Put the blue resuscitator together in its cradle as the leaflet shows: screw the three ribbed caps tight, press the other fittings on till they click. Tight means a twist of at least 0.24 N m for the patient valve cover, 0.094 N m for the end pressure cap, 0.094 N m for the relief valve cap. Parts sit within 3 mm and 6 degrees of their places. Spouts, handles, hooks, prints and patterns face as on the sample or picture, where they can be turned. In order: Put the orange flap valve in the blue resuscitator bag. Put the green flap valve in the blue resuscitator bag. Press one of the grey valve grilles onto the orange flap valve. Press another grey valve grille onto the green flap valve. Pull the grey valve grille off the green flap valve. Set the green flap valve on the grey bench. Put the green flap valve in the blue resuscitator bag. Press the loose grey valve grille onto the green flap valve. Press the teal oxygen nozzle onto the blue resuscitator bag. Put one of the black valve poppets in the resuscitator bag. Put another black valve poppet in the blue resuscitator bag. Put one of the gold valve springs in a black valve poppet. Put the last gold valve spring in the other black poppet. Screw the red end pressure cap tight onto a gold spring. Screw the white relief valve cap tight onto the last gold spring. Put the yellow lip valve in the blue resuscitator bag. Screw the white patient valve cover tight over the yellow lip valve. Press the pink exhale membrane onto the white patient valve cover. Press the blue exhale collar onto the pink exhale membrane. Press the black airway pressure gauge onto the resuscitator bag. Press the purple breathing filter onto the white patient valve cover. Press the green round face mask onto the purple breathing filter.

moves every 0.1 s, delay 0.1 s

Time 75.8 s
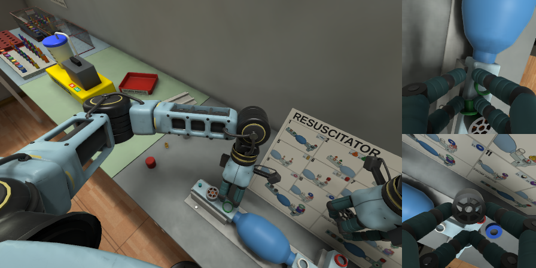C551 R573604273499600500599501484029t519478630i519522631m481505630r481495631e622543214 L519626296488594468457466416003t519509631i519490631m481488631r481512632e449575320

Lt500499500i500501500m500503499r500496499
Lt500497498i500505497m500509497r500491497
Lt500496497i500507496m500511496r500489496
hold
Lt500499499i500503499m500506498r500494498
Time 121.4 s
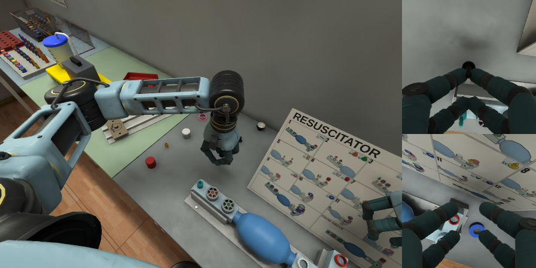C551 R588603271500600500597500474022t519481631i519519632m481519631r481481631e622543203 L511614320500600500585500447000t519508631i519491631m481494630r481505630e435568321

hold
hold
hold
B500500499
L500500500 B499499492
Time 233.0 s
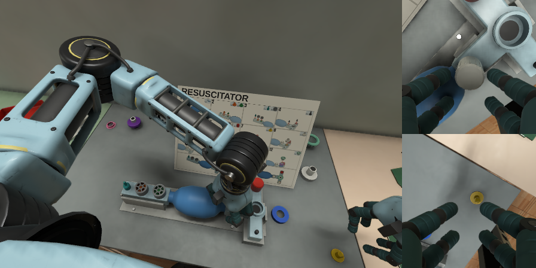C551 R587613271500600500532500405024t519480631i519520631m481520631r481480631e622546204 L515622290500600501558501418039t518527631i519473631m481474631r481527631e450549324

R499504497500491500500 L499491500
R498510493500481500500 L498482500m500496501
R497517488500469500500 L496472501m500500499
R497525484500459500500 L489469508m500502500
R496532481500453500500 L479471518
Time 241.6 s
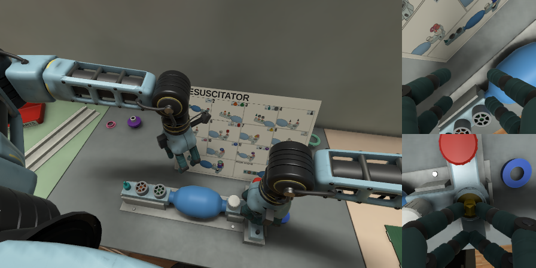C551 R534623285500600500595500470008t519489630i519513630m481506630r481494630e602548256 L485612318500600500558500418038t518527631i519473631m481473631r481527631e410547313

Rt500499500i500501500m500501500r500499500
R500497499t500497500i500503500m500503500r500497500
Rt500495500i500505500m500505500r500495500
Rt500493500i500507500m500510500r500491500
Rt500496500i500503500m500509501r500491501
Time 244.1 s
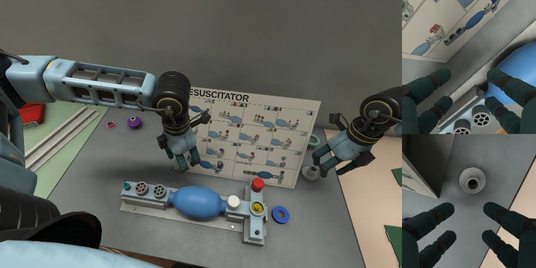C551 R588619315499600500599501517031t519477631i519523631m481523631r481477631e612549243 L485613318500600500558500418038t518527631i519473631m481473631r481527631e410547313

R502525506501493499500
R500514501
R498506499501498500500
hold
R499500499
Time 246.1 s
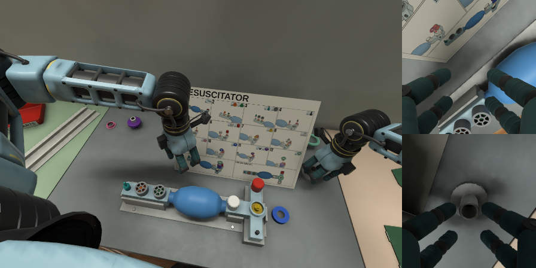C551 R589635318500600500597500525025t519479631i519520631m481520631r481479631e609556248 L485613318500600500558500418038t518527631i519473631m481473631r481527631e410547313

Rt500504500i500495500m500495500r500504500
Rt500504500i500495500m500495500r500504500
Rt500499500i500500499m500495500r500504500
Ri500500499m500495500r500504500
Rm500495500r500504500
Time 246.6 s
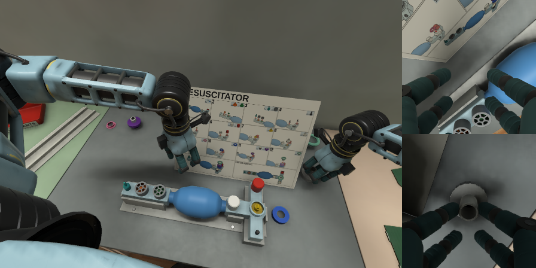C551 R589635318500600500597500525019t519483631i519517632m481513631r481485631e609556248 L485613318500600500558500418038t518527631i519473631m481473631r481527631e410547313

Rm500495500r500504500
Rm500495500r500504500
Rm500495500r500504500
Rr500504500
Rr500504500
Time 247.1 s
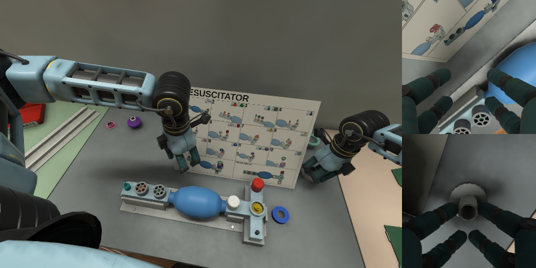C551 R589635318500600500597500525020t519481631i519517631m481506631r481490631e609556248 L485613318500600500558500418038t518527631i519473631m481473631r481527631e410547313

R500499499r500504500
R500494498t500505498i500492497m500490495r500508496
R501487497t500518492i500473487m500472482r500526484
R505478490t500528485i500460473m500460466r500538468
R507473482t500530482i500457468m500458460r500541463
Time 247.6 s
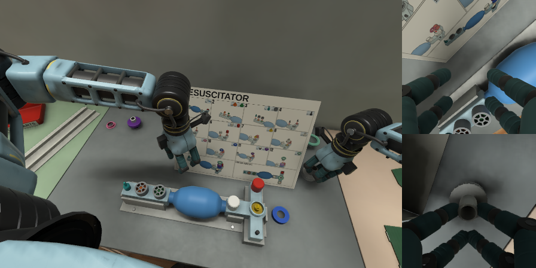C551 R589633318500600500597500525015t519484629i519515630m481504631r481494630e609555247 L485613318500600500558500418038t518527631i519473631m481473631r481527631e410547313

R501470474500497500500i500458468
R490469471500493500500t500528484
R475471471499481500500
R462473473499469500500
R454475477499458500500
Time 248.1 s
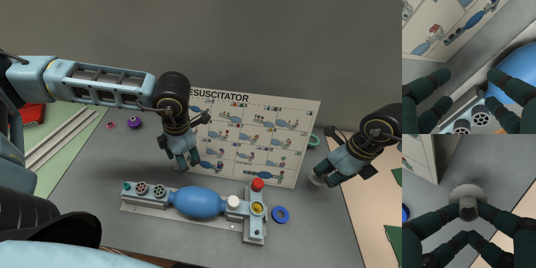C551 R585621308500600501593500537014t519485629i519514630m481503631r481494630e615550239 L485613318500600500558500418038t518527631i519473631m481473631r481527631e409547313

R450477478499452500500
R449478479499449500500e495489508
R448479478499448500500e492490513
R447481479499447501500e490491516
R447485480499447501500e488493519
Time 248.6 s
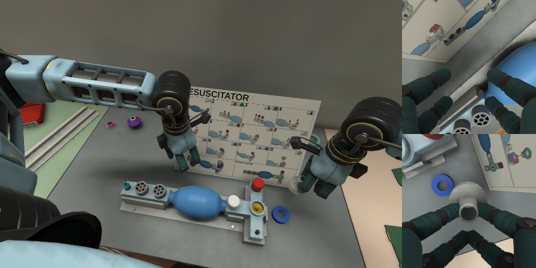C551 R565611298501600500547499588014t519485629i519514630m481503631r481494630e614545240 L485613318500600500558500418038t518527631i519473631m481473631r481527631e410547313

R450491484500448501500e485496522
R455496487500451500500e483497523
R466499491500460501500
R477501493500472501500
R488501496500484501500
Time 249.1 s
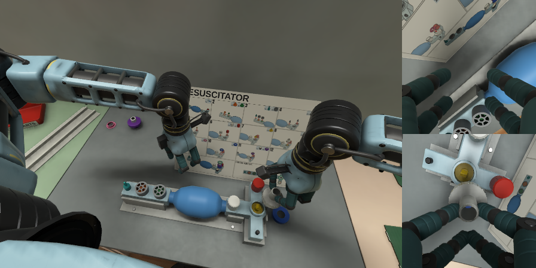C551 R546608293500600500479500598014t519485629i519514630m481503631r481494630e608543248 L485613318500600500558500418038t518527631i519473631m481473631r481527631e410547313

Rt500528485i500457467
hold
hold
R495503497
R489507495
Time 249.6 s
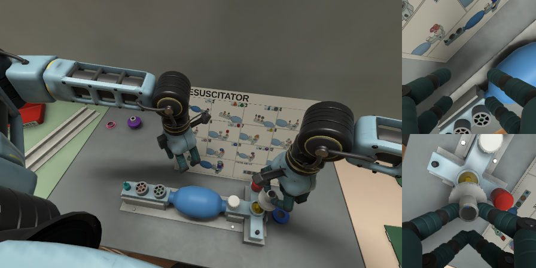C551 R544609292500600500469500595014t519485629i519514630m481503631r481494630e607543250 L485613318500600500558500418038t518527631i519473631m481473631r481527631e410547313

R487515495
R489520496
R494520497
R498516498
R500512498
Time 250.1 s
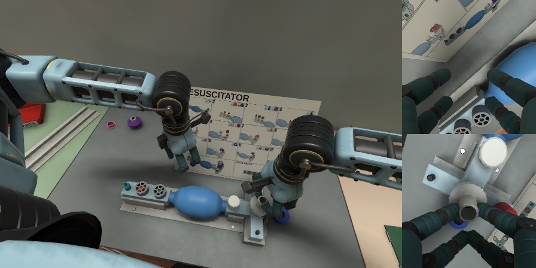C551 R540615291500600500470500595014t519485629i519514630m481503631r481494630e605546253 L485613318500600500558500418038t518527631i519473631m481473631r481527631e410547313

R500509499
hold
hold
hold
R501501496499524500500t500526487i500460470m500461465r500538468
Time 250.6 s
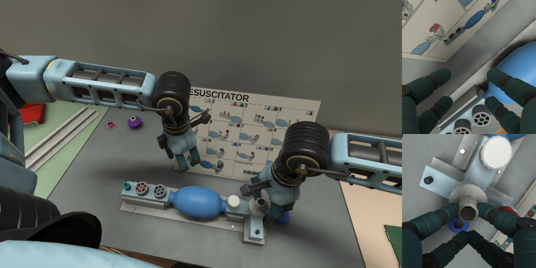C551 R540618291499600500469500595014t519484629i519514630m481503631r481494630e605548253 L485613318500600500558500418038t518527631i519473631m481473631r481527631e410547313

R502500492499549500500t500521491i500466478m500466473r500532476
R501500488499568500500t500515494i500473485m500473481r500526483e503499496
R499500487500573499500t500513496i500478489m500477486r500521488
R496500488500574499500t500510497i500481491m500480488r500518490
R494500489500575500500t500509498i500483493m500482490r500516492
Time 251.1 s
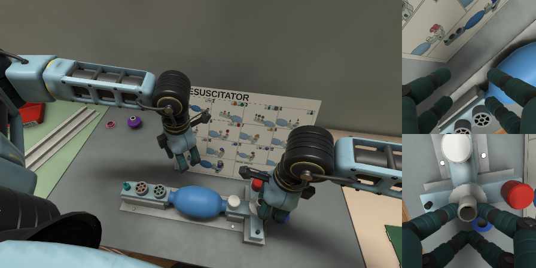C551 R540617288500600500542500591015t518483630i519514630m481504631r481494630e606547252 L485612318500600500558500418038t518527631i519473631m481473631r481527631e410547313

R492501490500575500500t500508498i500486494m500484492r500515493
R491501492499575500500t500507498i500487494m500485492r500513493
R489501494499574500500i500488495m500486493r500513494
R488501497499574500500t500506498m500487493r500512494e493502508
R488501499500574500500i500489495e490500510
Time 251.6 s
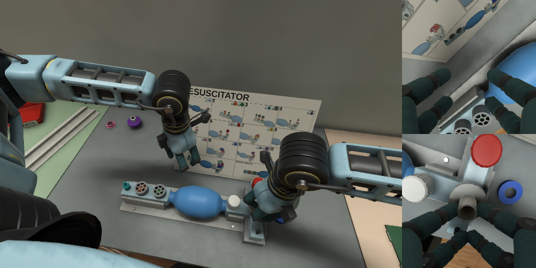C551 R536617285500600500600500505016t518483630i519515630m481504631r481493631e605548253 L485612318500600500558500418038t518527631i519473631m481473631r481527631e410547313

R489501502500575500500i500489496r500511495
R489501504500575500500m500488494
R491501507499574500500
R493501508499574500500
R495501510500574500500
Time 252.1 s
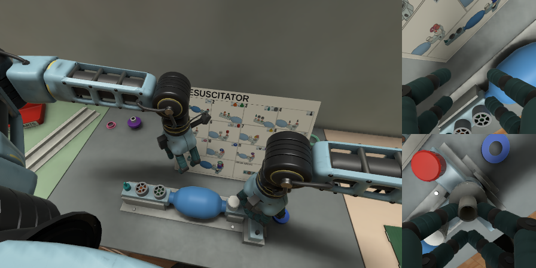C551 R532618287500600500551500414016t518483630i519515630m481504631r481493631e601550257 L485613318500600500558500418038t518527631i519473631m481473631r481527631e410547313

R498501510500574500500
R500501511500574500500e497503503
R503501511500574501500e499501501
R505501510500574500500
R508501508500574500500
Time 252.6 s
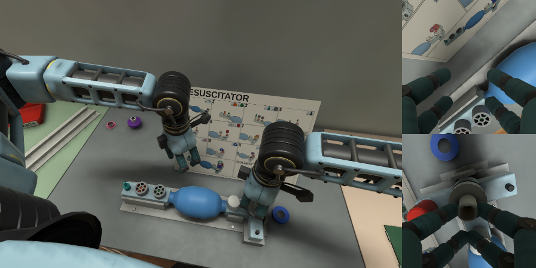C551 R531618292500600500448500415016t518483630i519515630m481504631r481493631e599551259 L485613318500600500558500418038t518527631i519473631m481473631r481527631e410547313

R509501507500574500500
R511501504500574500500
R511501502500570500500
R509500500500550500500
R505500500500527500500
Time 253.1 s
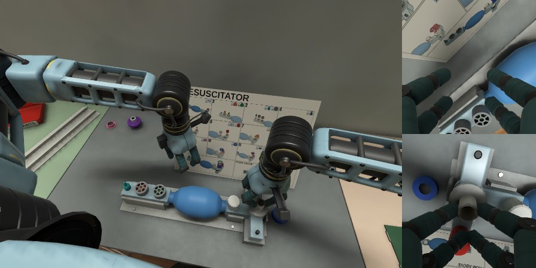C551 R535618294500600499400500504016t518483630i519515630m481504631r481493631e601552257 L485613318500600500558500418038t518527631i519473631m481473631r481527631e410547313

Rt501505499i499490496r500510495
hold
hold
Rt500504499i499492498m500491496r500508497
R501500499501499500500t500502500i500498499m500497499r500503499
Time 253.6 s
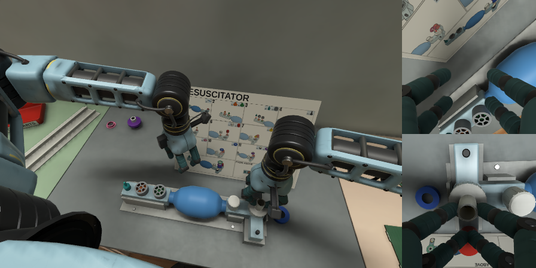C551 R536618294500600499402500519016t519482630i519515630m481504631r481492631e601553257 L485613318500600500558500418038t518527631i519473631m481473631r481527631e410547313

Rt500499500i500501500m500501500r500499500
R500500499501496500500t500497500i500503500m500503500r500497500
R497500499500477500500t500495500i500505500m500505500r500495500
R493499499500455500500t500492500i500508500m500517499r500487500
R491499497500438500500t500496500i500506500
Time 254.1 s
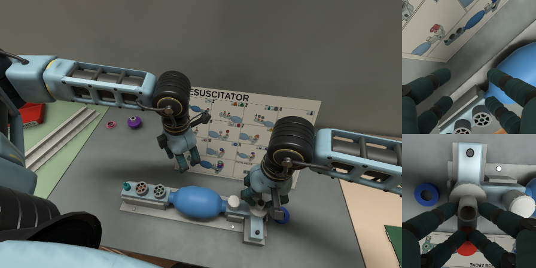C551 R535618294500600499400500505025t519478631i519519630m481508631r481488631e601553257 L485613318500600500558500418038t518527631i519473631m481473631r481527631e410547313

R490499495500432501500t500501501i500502501e495494505
R491499493500430501500m500505500e497495503
R491500493501429501500t500502500e496495504
R493500491501429500500 L500500500
R495500489501430500500
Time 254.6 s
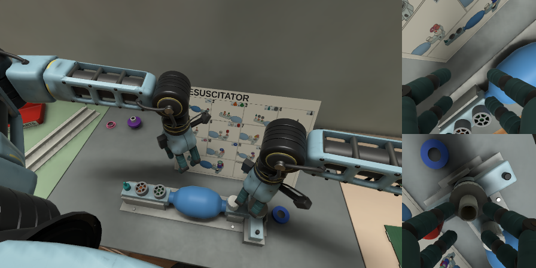C551 R532618292500600500442500419029t519478631i519522631m481521631r481478631e599551258 L485613318500600500558500418038t518527631i519473631m481473631r481527631e410547313

R498499488500430500500
R501499487500430500500
R503499488500429500500
R505500489500430500500
R507500490500430500500
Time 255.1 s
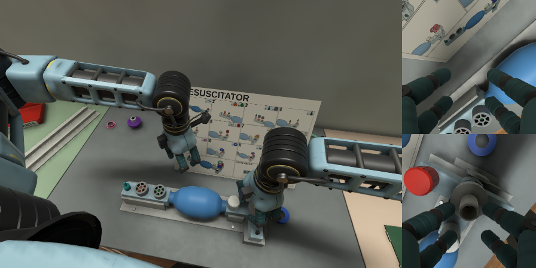C551 R531618288500600500540500409029t519478631i519522631m481522631r481478631e600550258 L485613318500600500558500418038t518527631i519473631m481473631r481527631e410547313

R508500491500430500500
R510499492501429500500e509495491
R511499495500429500500e508495492
R512500497500429500500e508493492
R512500500500430500500e506496493
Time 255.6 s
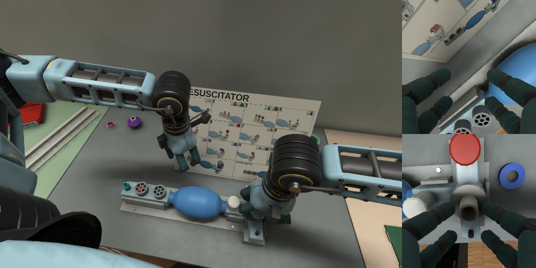C551 R535618285500600500599500488029t519478631i519522631m481522631r481478631e603549255 L485613318500600500558500418038t518527631i519473631m481473631r481527631e410547313

R511500502500430500500
R510500504500430500500
R509499506500430500500
R507499508500430500500
R505499509500429500500
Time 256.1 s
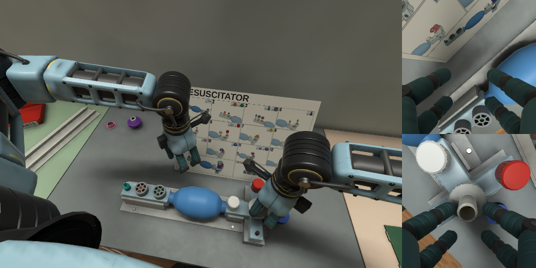C551 R539618286500600500561500579029t519478631i519522631m481522631r481478631e606548252 L485613318500600500558500418038t518527631i519473631m481473631r481527631e410547313

R503500510500429500500
R501500510500429500500e495497505
R498500510501430501500
R496499509501430501500
R494499508501433500500t500505500i500495500m500495500r500505500
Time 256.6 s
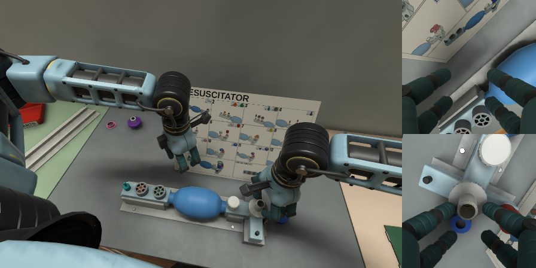C551 R540618291500600500463500593029t519478631i519522631m481522631r481478631e605548253 L485613318500600500558500418038t518527631i519473631m481473631r481527631e410547313

R495500505500452500500
R497500502500474500500t500505500i500495500m500495500r500505500
Rt500505500i500495500m500496500r500505500
R500500499t500502499i500496498m500497499r500504498
R500501499t500504498i500493497m500494497r500507497
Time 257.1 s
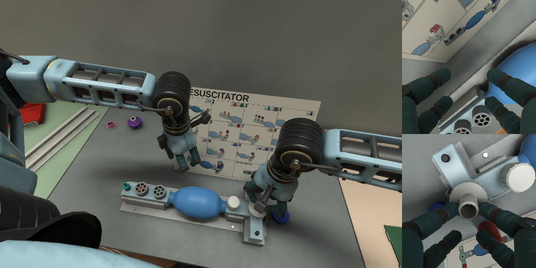C551 R538618293500600499421500561018t519483631i519517631m481515631r481484631e603548255 L485613318500600500558500418038t518527631i519473631m481473631r481527631e410547313

R501501499500504500500i500493497
R503501497500522500500t500506498i500491497m500494498r500505498
R505500494500544500500i500492498
R506500491500561500500r500503500
R505500489500567500500t500507499i500491498m500498500e505498494
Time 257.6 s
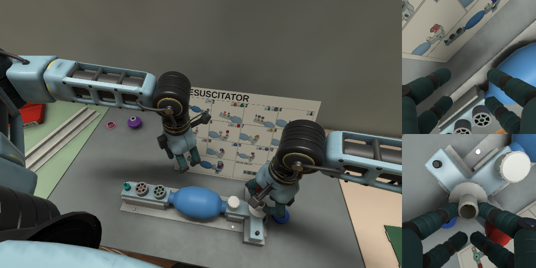C551 R539619292500600500443500582017t519483630i519516630m481508628r481491628e604548254 L485613318500600500558500418038t518527631i519473631m481473631r481527631e410547313

R502500488500568500500t500507498i500490497m500498500r500503500
R500500488500569500500t500508498i500489496m500497499r500503499
R497500488500569500500
R496500489500569500500
R493500490499569500500
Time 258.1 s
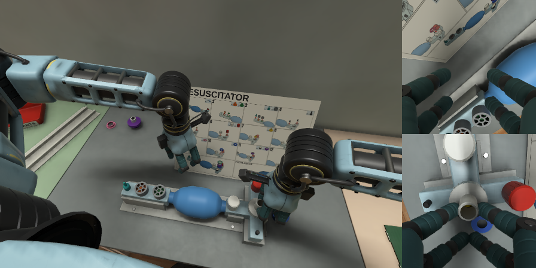C551 R540618288500600500538500592016t519484631i519516631m481507628r481493628e606548252 L485613318500600500558500418038t518527631i519473631m481473631r481527631e410547313

R492500491499569500500e496500504
R490501493499569500500
R489501495500569500500
R489501498500569500500
R489500500500569500500
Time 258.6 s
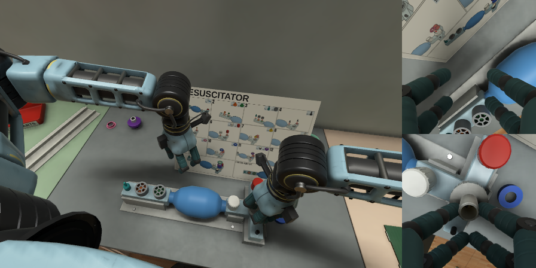C551 R536619285500600500599500516016t518484631i519516631m481507628r481493628e605549253 L485613318500600500558500418038t518527631i519473631m481473631r481527631e410547313

R489500502500569500500
R490500504500569500500
R492501506500569500500
R493500508500569500500e492502508
R495500509500569500500e493501507
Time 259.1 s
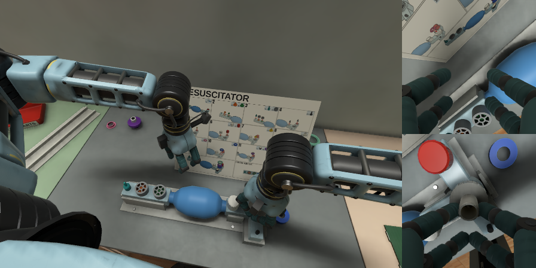C551 R532619286500600500566500425016t518484631i519516631m481507628r481493628e602551256 L485613318500600500558500418038t518527631i519473631m481473631r481527631e410547313

R497500510500569500500
R500501510500569500500
R502500509500565500500
R503500506500546500500
R502500503500525500500
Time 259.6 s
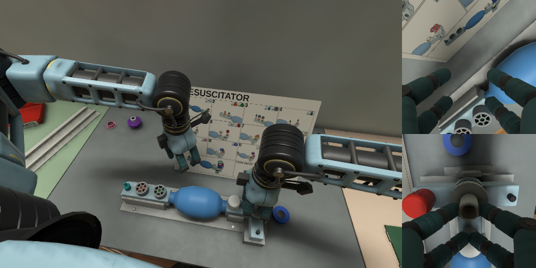C551 R531619291501600500474500404016t518484631i519516631m481507628r481493628e599552259 L485613318500600500558500418038t518527631i519473631m481473631r481527631e410547313

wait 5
R501500498
R501501498
hold
hold
R502500501500517500500t500509496i499485494m500495497r500505497
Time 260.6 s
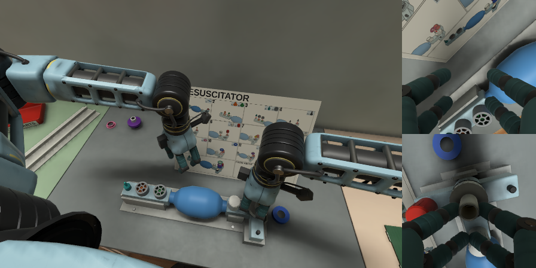C551 R531619291501600500461500408016t518484631i519516631m481507628r481493628e599552259 L485613318500600500558500418038t518527631i519473631m481473631r481527631e410547313

R504500504500535500500t500510496i499484493m500494497r500506497
R506501505500548501500i499484493
R507500504501549500500i499484494
R505500502501536500500i499484494
Ri499484494
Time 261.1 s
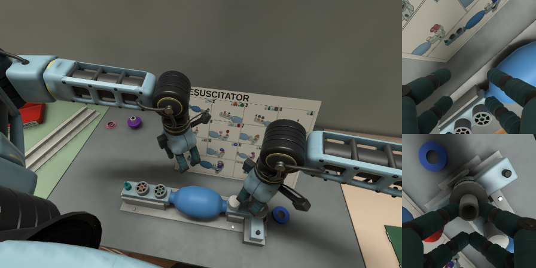C551 R533619293500600499424500434016t518484630i519516631m481506627r481494627e600553258 L485613318500600500558500418038t518527631i519473631m481473631r481527631e410547313

Ri499484494
Ri499484494
Ri498484494
R501500499500503500500i498484494
R503500500500517500500i498484494e501499499
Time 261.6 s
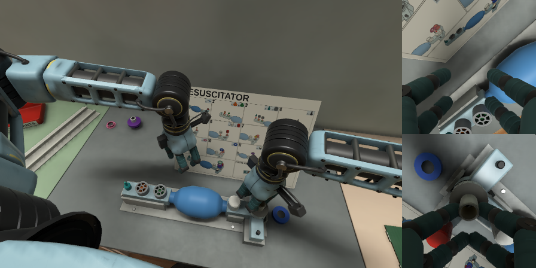C551 R533619293500600500414500448016t518484630i519516631m481506627r481494627e600554258 L485613318500600500558500418038t518527631i519473631m481473631r481527631e410547313

R506500501500534500500i498484494
R508501501500547500500i498484494
R508501500500549500500i498484494
R506500499500536500500i498484494
Ri498484494
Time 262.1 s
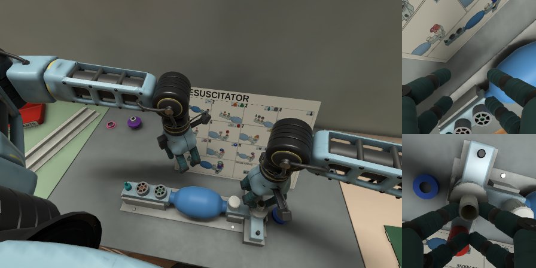C551 R536619294500600499400500498016t518484630i519516631m481506627r481494627e601554257 L485613318500600500558500418038t518527631i519473631m481473631r481527631e410547313

Ri498484494
Ri498484494
Ri498484494
Rt500507497i498488495m500496498r500504498
Rt500502499i499496498m500499499r500501499
Rt500499500i500501500m500501500r500499500
Rt500497500i500503500m500503500r500497500
R500499499500496500500t500495500i500505500m500505500r500495500
R496499499500476500500t500494500i500506500m500510502r500490502
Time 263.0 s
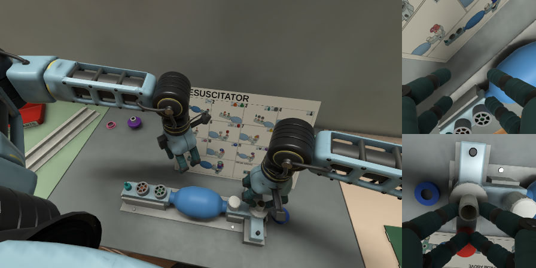C551 R536619294500600499400500508020t518482631i519518631m481508627r481492628e602555256 L485613318500600500558500418038t518527631i519473631m481473631r481527631e410547313

R492499498500453500500t500497500i500504500m500511503r500489503e494495506
R490499496501435501500m500509503r500491503e493495506
R490500494501429501500m500506502r500494502e496495504
R491499493501427501500m500504501r500496501
R492500491500426500500
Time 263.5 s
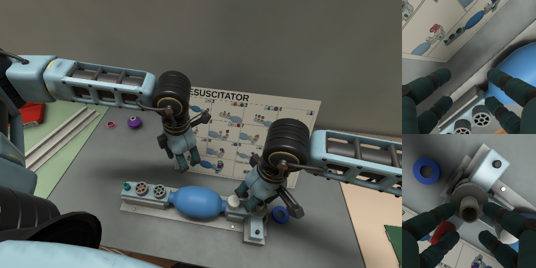C551 R533619293500600500415500447029t518477631i519523631m481520630r481480631e600553258 L485613318500600500558500418038t518527631i519473631m481473631r481527631e410547313

R494499488500426500500
R497499487500426500500
R500499487501426500500
R503500487501426500500
R505500488500426500500
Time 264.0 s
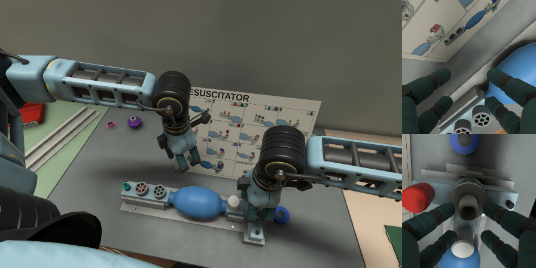C551 R531619289500600500508500400029t518478630i519523631m481522631r481478631e600552258 L485613318500600500558500418038t518527631i519473631m481473631r481527631e410547313

R507500489500426500500e506493494
R508500491500426500500
R511499493500426500500
R512500495500426500500
R512499498500426500500
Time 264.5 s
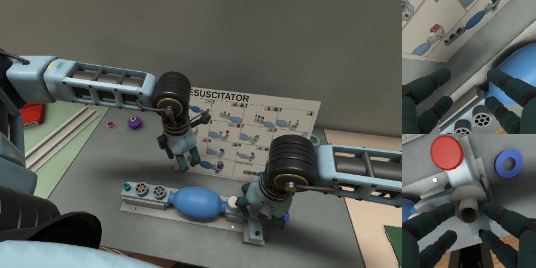C551 R534619285500600500592500461029t518478630i519523631m481522631r481478631e603550255 L485613318500600500558500418038t518527631i519473631m481473631r481527631e410547313

R512499501501426500500
R511499503500430500500t500504500i500496500m500496500r500505500
R508500502500450500500
R504500501500473500500i500496500m500496500r500505500
R501501500t500499500i500496500m500496500r500505500
